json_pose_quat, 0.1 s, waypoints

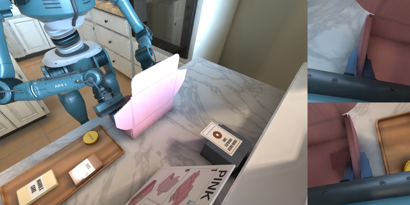R 476 -85 29, 57 1 -82, 0 -100 -1, 9. L 478 151 32, 55 1 -84, 0 -100 -1, 9. Base. Camera 822 -265 511, -50 52 -69, 72 70 1
{"right": {"position": [0.476, -0.085, 0.029], "rotation": [0.003, -0.955, 0.000, -0.297], "gripper": 0.009}, "left": {"position": [0.478, 0.151, 0.032], "rotation": [0.003, -0.958, 0.000, -0.286], "gripper": 0.009}, "base": [0.000, 0.000, 0.000]}

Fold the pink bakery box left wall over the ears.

{"right": {"position": [0.476, -0.087, 0.025], "rotation": [0.006, -0.953, 0.002, -0.303], "gripper": 0.000}, "left": {"position": [0.479, 0.151, 0.012], "rotation": [0.006, -0.954, 0.002, -0.298], "gripper": 0.008}}
